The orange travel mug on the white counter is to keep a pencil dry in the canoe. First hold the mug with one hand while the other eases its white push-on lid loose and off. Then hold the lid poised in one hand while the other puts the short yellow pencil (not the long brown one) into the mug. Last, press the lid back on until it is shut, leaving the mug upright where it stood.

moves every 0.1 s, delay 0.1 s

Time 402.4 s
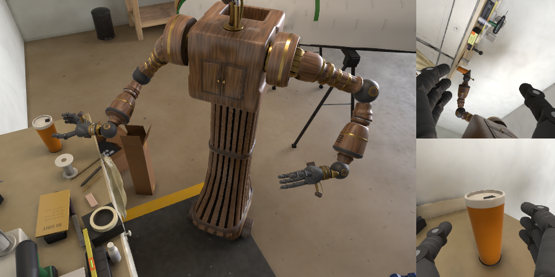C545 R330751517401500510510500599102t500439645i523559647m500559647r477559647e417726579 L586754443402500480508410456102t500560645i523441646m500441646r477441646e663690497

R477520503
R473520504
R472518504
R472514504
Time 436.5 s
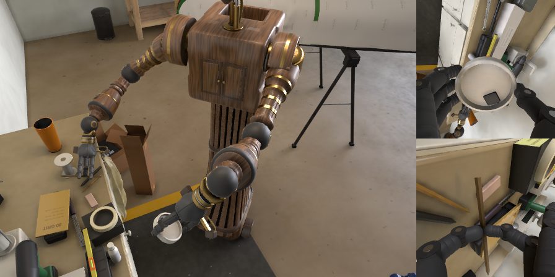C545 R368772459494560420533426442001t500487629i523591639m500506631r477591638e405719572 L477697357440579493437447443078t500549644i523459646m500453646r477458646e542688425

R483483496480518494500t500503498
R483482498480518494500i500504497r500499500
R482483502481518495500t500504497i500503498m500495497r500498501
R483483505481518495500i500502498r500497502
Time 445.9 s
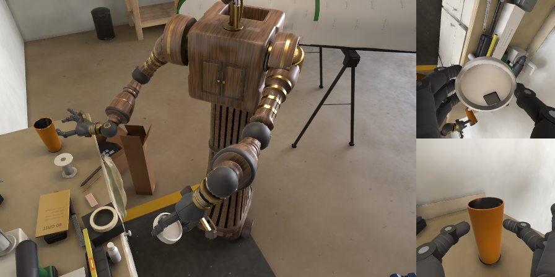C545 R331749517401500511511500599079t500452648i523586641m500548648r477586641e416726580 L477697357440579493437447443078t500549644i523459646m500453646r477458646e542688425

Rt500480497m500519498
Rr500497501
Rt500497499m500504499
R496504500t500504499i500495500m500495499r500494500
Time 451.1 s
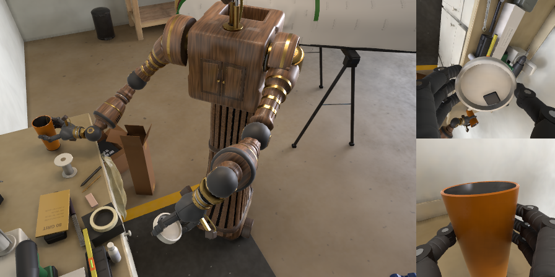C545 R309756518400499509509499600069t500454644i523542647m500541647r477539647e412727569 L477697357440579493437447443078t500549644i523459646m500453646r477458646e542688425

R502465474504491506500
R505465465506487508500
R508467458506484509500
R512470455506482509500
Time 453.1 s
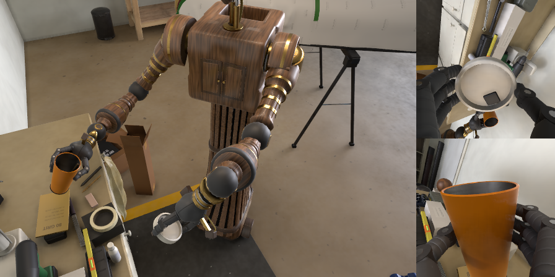C545 R376720423481492402414453521069t500454644i523542647m500541647r477539646e415733555 L477697357440579493437447443078t500549644i523459646m500453646r477458646e542688425

R533504456504484504500
R533505455504485504500
R533505454504486504500
R534505453505487504500
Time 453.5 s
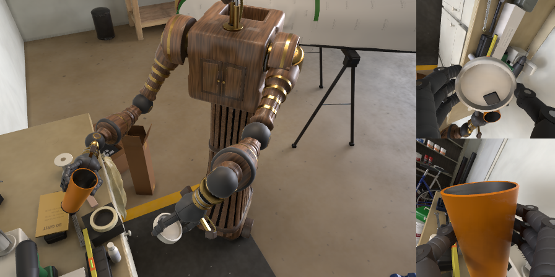C545 R396719403507496400415447496069t500454644i523542647m500541647r477539646e423738534 L477697357440579493437447443078t500549644i523459646m500453646r477458646e542688425

R534506453506488503500
R533511452507489503500
R534514452508489502500
R537518453510490502500
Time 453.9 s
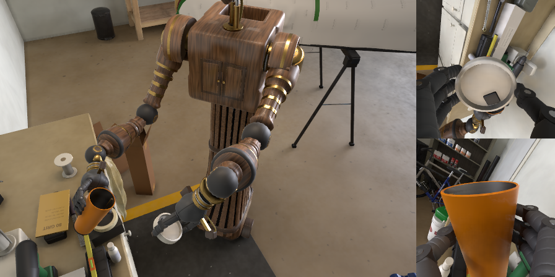C545 R414720383526504403421444477069t500454644i523542647m500541647r477539646e432736512 L477697357440579493437447443078t500549644i523459646m500453646r477458646e542688425

R540524454511490501500
R543530456513490501500
R546535459514490501500
R548538463515491501500
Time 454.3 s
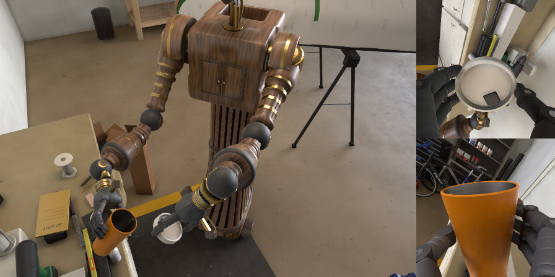C545 R434722366540517410428444458069t500454644i523542647m500541647r477539646e440727492 L477697357440579493437447443078t500549644i523459646m500453646r477458646e542688425

R548540469515491501500
R542538477514493500500
R533537484513494499500
R523535490 L496527497
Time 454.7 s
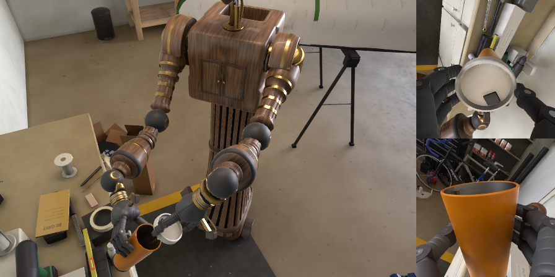C545 R453723355547528416436446446069t500454644i523542647m500541647r477539646e448718479 L477697356440579493437447443078t500549644i523459646m500453646r477458646e542688425

R513533494
R508536496508498498500
hold
hold
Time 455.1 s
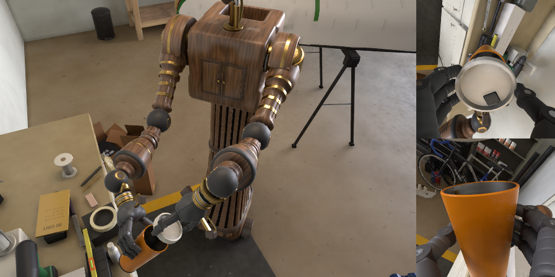C545 R457722354549530418437447443069t500454644i523542647m500541647r477539646e451716476 L477697357440579493437447443078t500549644i523459646m500453646r477458646e542688425

L496529496
L494532496
L491537497
L488544497508501496500
L485551497509501495500
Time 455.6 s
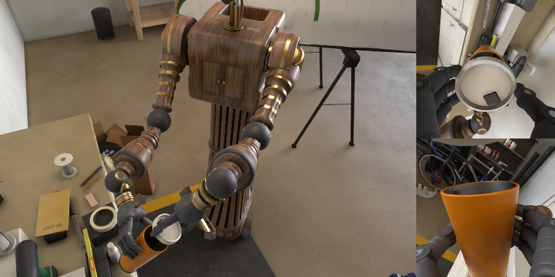C545 R457722354549530418437447443069t500454644i523542647m500541647r477539646e451715476 L476698357439579493437447443078t500549644i523459646m500453646r477458646e541688425

R503538496 L484555497510501495500
L485557499511500495500
L487558501
L489559502512501495500
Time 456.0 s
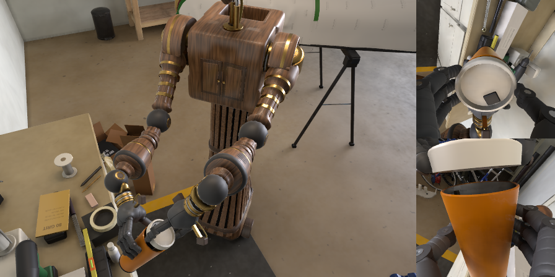C545 R457722354549530418437447443069t500454644i523542647m500541647r477539646e451716476 L471705356440580493437447443078t500549644i523459646m500453646r477458646e539687426

L490559502
L491562503512501493500
L490567505513501493500
L489571506514501493500
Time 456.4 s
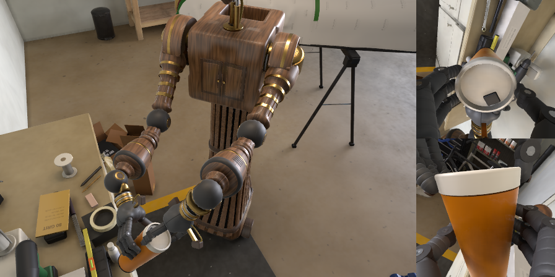C545 R456723354548531418437447444069t500454644i523542647m500541647r477539646e451716477 L468709355440580492437447443078t500549644i523459646m500453646r477458646e537686426

L488574507
L488576508514502493500t500448484i500528495m500530496r500529495
L489576508
L490575509
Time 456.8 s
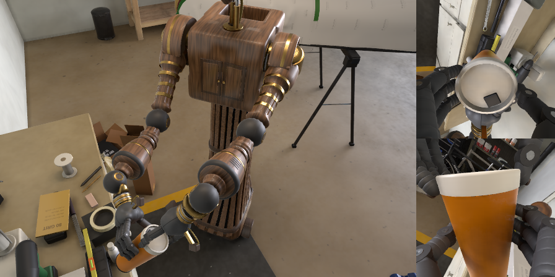C545 R454725355547532418438446444069t500454644i523542647m500541647r477539646e450716477 L466713355440580494437448443079t500549643i523460646m500453646r477459646e537683426

hold
hold
L492566509513501492500
L493561508
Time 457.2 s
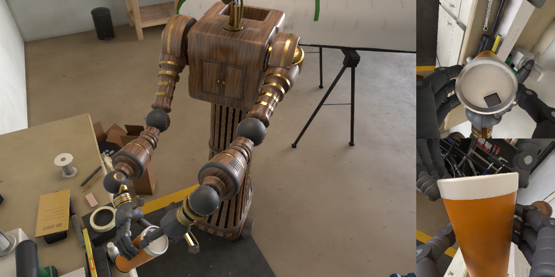C545 R454726355547532418438446443070t500453644i523542647m500541647r477539646e450716477 L466714355439579494437448442079t500550643i523460646m500454646r477459646e537684426

R514523493 L496554507512501493500
L499547506511501493500
L502543505511501493500
L503539504511501494500
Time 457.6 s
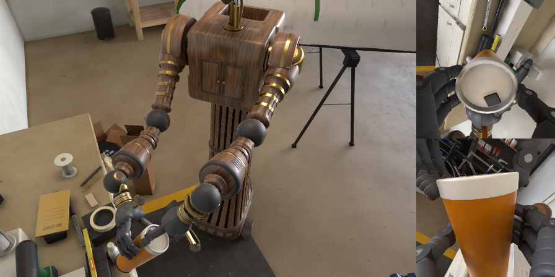C545 R456723354548531418438446443069t500453644i523542646m500541647r477539646e450716476 L467710355440579493437447443079t500550643i523460646m500454646r477459646e538686426

L502539504
L500540503511501494500
L499542503
hold
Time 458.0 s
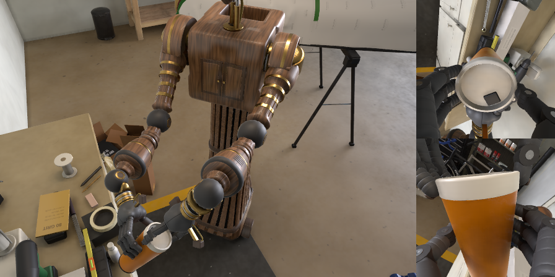C545 R458721354549529418437447443069t500453644i523542646m500541647r477539646e451715476 L469708355440580492437447443078t500549644i523459647m500453646r477458646e538687426

hold
Lt500460492i500522497m500523498r500523497
L498546502t500486500i500508500m500508500r500508500
Lt500501500i500499500m500499500r500499500
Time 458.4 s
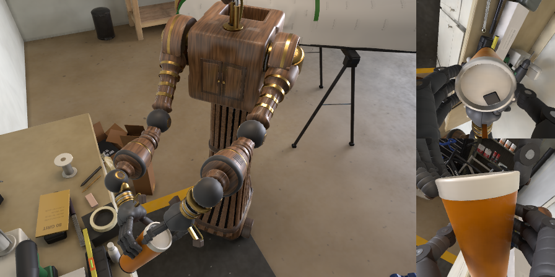C545 R458721354549529418437447444069t500453644i523542646m500541647r477539646e451716476 L469707355441580492437447443079t500549644i523458647m500452647r477457647e538687426

L498546503t500502500i500498500m500498500r500498500
Lt500503500i500498500m500498500r500497500
L498547503t500504500i500497500m500497500r500497500
L500542502t500511500i500485500m500489500r500487500
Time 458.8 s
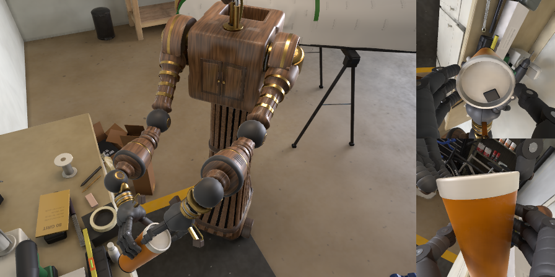C545 R457722354549529418437447443069t500453644i523542646m500541647r477539646e451716476 L469707356440580492437447443084t500552644i523455647m500450647r477455647e538687426

R503538496 L502536501511501495500t500511501i500484500m500489500r500486500
R499541497 L506528501510501496500t500508501i500489500m500494500
R492544499507500497500 L510519501i500496499
R480542503505502496500 L513510500509501496500
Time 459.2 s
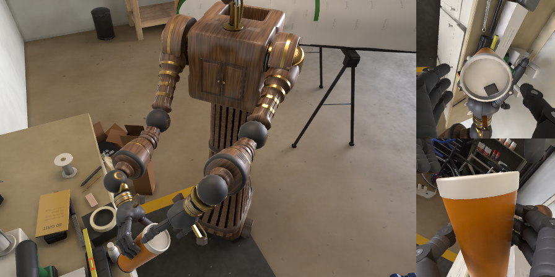C545 R456723354548530418437447444069t500453644i523542646m500541647r477539646e450716476 L472704356440580493437447443104t500562645i523441647m500440647r477441647e539687426

R469537508502504495500 L514503499507501497500t500499500
R457529516499506495500 L513502498t500499500
R450522523496507495500 L510502497507500498500
R447515528494509495500 L506505497
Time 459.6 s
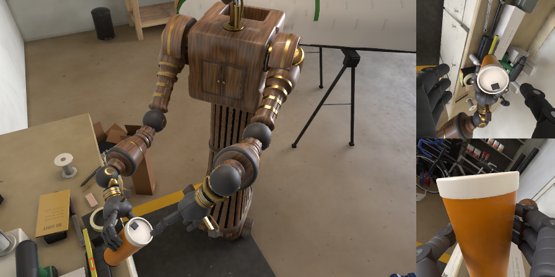C545 R437723363541520411429445455069t500453644i523542646m500541647r477539646e443724487 L480693357440580493437448443103t500561645i523440647m500440647r477441647e543688424

R448509532493510495500 L502511496t500501500
R449505535493510496500 L500516495
R451501537493510496500 L498519494
R453499540493511497500
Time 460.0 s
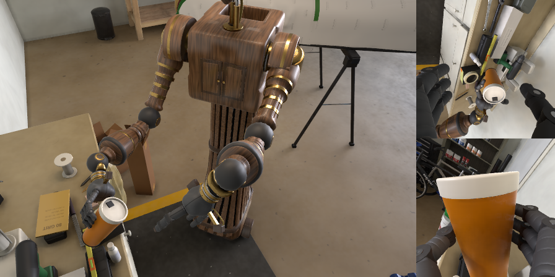C545 R419721378530508405422444471069t500453644i523542646m500541647r477539646e436732501 L482691357440580493437448443104t500562645i523440647m500440647r477441647e544687424

R454499542493512497500
R454500543494513496500
R454501543495514496500
R453503543495515497500
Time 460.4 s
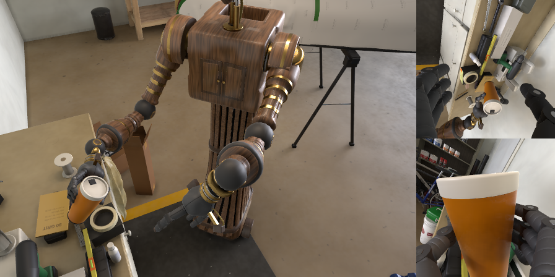C545 R401719399512498401416447491069t500453644i523542646m500541647r477539646e427738523 L482690357440580493437448443104t500562645i523440647m500440647r477441647e544687424

R453504543496516496500
R452504543496518496500
R453503542495519496500
R452502542496520497500
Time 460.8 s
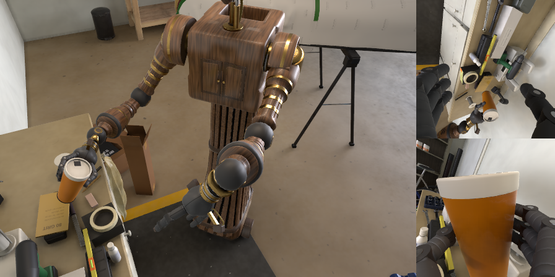C545 R383720419489492401413452514069t500453644i523542646m500541647r477539646e419736546 L482690357440580493437447443104t500562645i523440647m500440647r477441647e544687424

R451502541496521497500
R451501540495522498500
R451501540494523498500
R451501541494524498500
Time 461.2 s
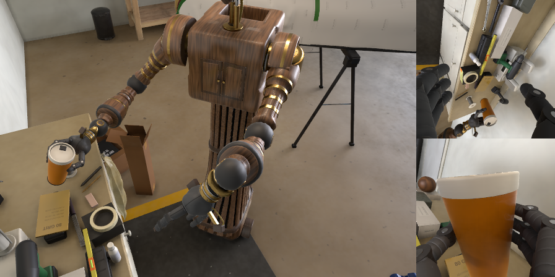C545 R361720440457487411420460545069t500453644i523542646m500541647r477539646e411727566 L482690357440580493437447443104t500562645i523440647m500440647r477441647e544687424

R451502542494524499500
R451503543494524499500
R451504544493524499500
R453506545493524499500
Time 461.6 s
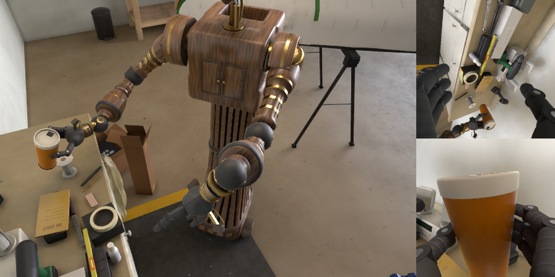C545 R345720457433483428435467568069t500453644i523542646m500541647r477539646e409723572 L482690357440580493437447443104t500562645i523440647m500440647r477441647e544687424

R454508546492524498500
R456512548492524497500
R459515548493523497500
R462520549493522496500
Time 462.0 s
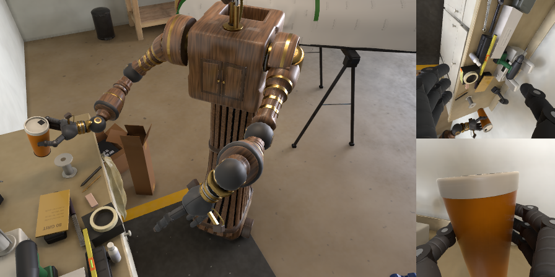C545 R327725481411481458462479590069t500453644i523542646m500541647r477539646e407720575 L482690357440580493437447443104t500562645i523440647m500440647r477441647e544687424

R464525549493522494500
R468529549493521493500
R471531549493521492500
R475534548493520492500
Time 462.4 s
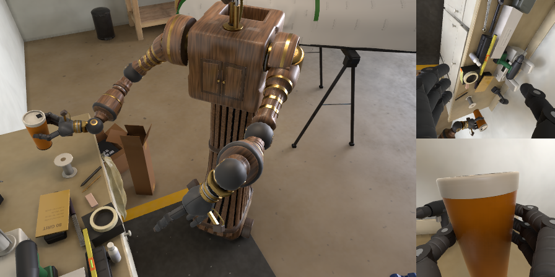C545 R316737502402489486487492599069t500453644i523542646m500541647r477539646e408720575 L482690357440580493437447443104t500562645i523440647m500440647r477441647e544687424

R479536545493518493500
R484536537495515494500
R488535528496511495500
R492532518498507497500
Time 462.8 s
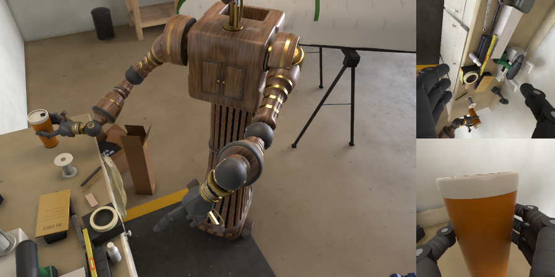C545 R311752518400499507507500600069t500453644i523542646m500541647r477539646e410724573 L482690357440580493437447443104t500562645i523440647m500440647r477441647e544687424

R494527509499504499500
R496520503
R497514501
R497509501
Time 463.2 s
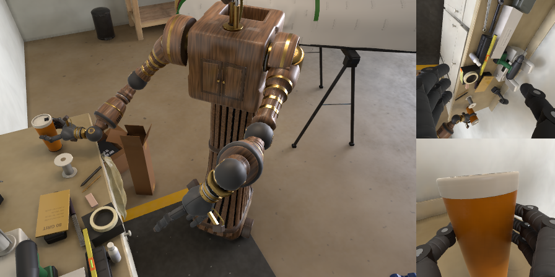C545 R310760520401501510510501599069t500453644i523542646m500541647r477539646e413727570 L482690357440580493437447443104t500562645i523440647m500440647r477441647e544687424

R496506502
hold
hold
hold
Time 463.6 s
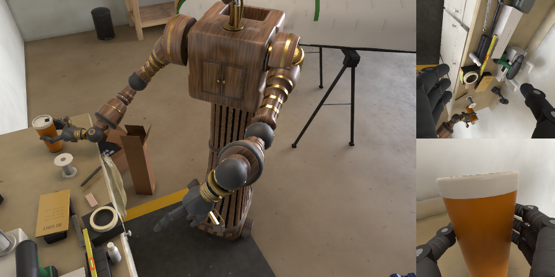C545 R310761520401501510510501599069t500453644i523542646m500541647r477539646e413728569 L482690357440580493437447443104t500562645i523440647m500440647r477441647e544687424

hold
hold
hold
L496523494
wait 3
Rt500528495i500485498m500485498r500485498
R496503501t500499500i500500501m500499500r500499500
Rt500499500i500501500m500501500r500501500
Rt500498500i500503500m500503500r500503500
Rt500498500i500504500m500504500r500504500
